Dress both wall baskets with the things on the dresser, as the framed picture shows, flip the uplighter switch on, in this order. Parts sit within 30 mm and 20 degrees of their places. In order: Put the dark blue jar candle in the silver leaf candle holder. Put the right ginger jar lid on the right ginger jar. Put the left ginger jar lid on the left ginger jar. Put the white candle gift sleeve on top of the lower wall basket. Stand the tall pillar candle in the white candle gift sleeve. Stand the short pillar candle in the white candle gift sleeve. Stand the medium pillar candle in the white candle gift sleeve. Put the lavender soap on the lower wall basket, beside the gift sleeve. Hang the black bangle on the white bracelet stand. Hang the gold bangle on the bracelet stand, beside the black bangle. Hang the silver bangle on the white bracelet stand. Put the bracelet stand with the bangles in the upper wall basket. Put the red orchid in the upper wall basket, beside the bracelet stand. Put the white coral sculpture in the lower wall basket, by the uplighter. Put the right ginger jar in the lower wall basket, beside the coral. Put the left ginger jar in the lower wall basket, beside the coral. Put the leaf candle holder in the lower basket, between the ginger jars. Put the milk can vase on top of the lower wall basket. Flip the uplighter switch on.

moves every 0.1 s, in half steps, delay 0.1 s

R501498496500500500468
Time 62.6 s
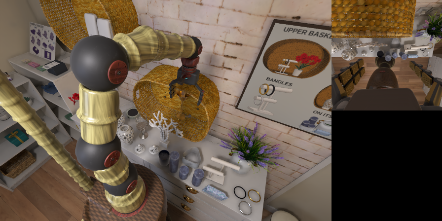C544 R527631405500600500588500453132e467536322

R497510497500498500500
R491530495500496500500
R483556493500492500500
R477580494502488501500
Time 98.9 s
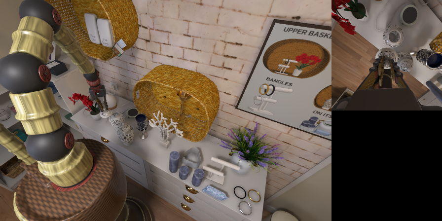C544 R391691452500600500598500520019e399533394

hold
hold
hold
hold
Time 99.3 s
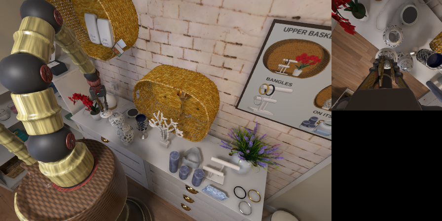C544 R391691452500600500598500520019e398533394

R501506513502500501500
R507514529504500501500
R512526549506500502500
R512534563510500501500
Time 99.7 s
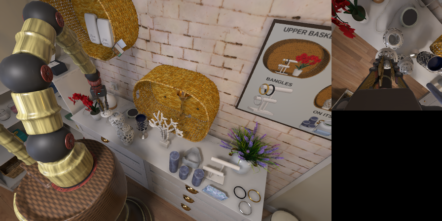C544 R391694456500600501598500520019e398535397

R512540572512500501500
R511540575512500501500
R510536571510500501500
R511530561510500501500
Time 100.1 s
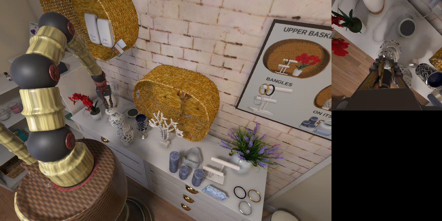C544 R393703472499600507598500520019e399545405

R509522544510500503500
R507514529
R503504513504500501500
hold
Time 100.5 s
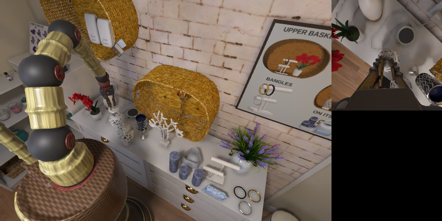C544 R395708481497599512598500520019e400552411

hold
hold
R506502487
R510510480
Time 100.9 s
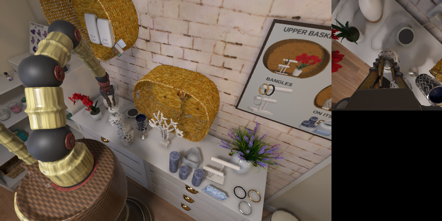C544 R395708481498599512598500520019e400552411

R512516472
R512514472
R511510476
R507508481
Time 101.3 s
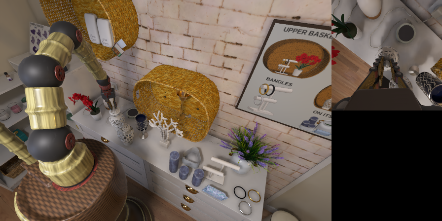C544 R397712477498599512598500520019e401553411

R503508488
R502506492
R502504494
R503500490
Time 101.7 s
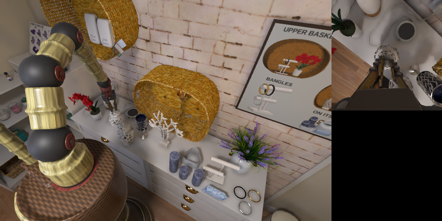C544 R398714475498599512598500520019e402554411

R504500486
R502502486
R499500496494500498500
R499500504486500496500
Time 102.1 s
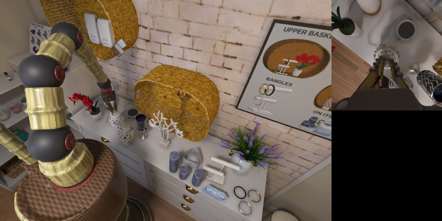C544 R398715473498599512598500520019e402554411

R497500510485500496500
R498500508485500496500
hold
R502494499
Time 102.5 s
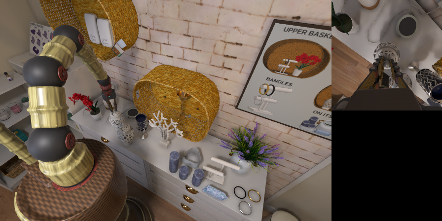C544 R397716475501600501598499520019e401558414

hold
hold
R501496498500500500519
hold
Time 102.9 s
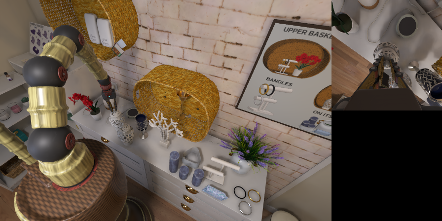C544 R397715475501600501598499520019e401558414

hold
hold
hold
R501496496
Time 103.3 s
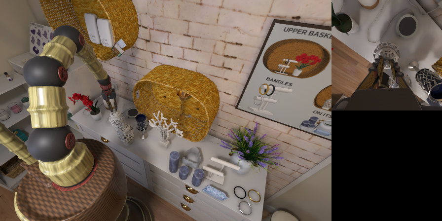C544 R397715476501600501598499520025e401558415

hold
hold
hold
hold
R501476496
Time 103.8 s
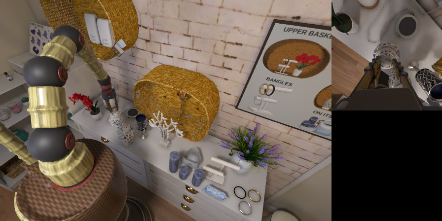C544 R397715475501600501598499520038e401558415

R503454495499500502540
R511446489499502502540
R523456475500504500540
R543468458500508500540
